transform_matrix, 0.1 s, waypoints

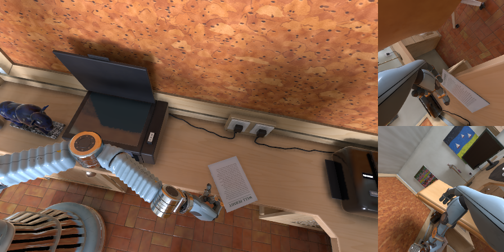R 567 -43 361, 23 97 -4, 97 -23 12, 108, tips 16 23 126, 25 155 127, 7 155 127, -11 156 122, -28 156 103. L 800 329 94, 38 85 -37, -65 52 55, 29, tips 17 -51 128, 16 -123 127, 7 -69 80, -9 -63 70, -21 -61 60. Camera 668 186 837, -1 49 -87, 98 18 8
right matrix: -0.112 0.966 0.234 0.567 0.068 -0.228 0.971 -0.043 0.991 0.125 -0.041 0.361; gripper: 0.108; thumb: 0.016 0.023 0.126; index: 0.025 0.155 0.127; middle: 0.007 0.155 0.127; ring: -0.011 0.156 0.122; little: -0.028 0.156 0.103
left matrix: -0.663 -0.647 0.375 0.800 -0.029 0.523 0.852 0.329 -0.748 0.554 -0.366 0.094; gripper: 0.029; thumb: 0.017 -0.051 0.128; index: 0.016 -0.123 0.127; middle: 0.007 -0.069 0.080; ring: -0.009 -0.063 0.070; little: -0.021 -0.061 0.060

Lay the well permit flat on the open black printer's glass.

right matrix: -0.116 0.966 0.232 0.567 0.066 -0.226 0.972 -0.042 0.991 0.128 -0.038 0.360
left matrix: -0.672 -0.592 0.444 0.804 0.102 0.520 0.848 0.318 -0.733 0.615 -0.290 0.089; gripper: 0.028; thumb: 0.016 -0.052 0.128; index: 0.016 -0.124 0.127; middle: 0.007 -0.068 0.081; ring: -0.009 -0.063 0.071; little: -0.020 -0.061 0.062
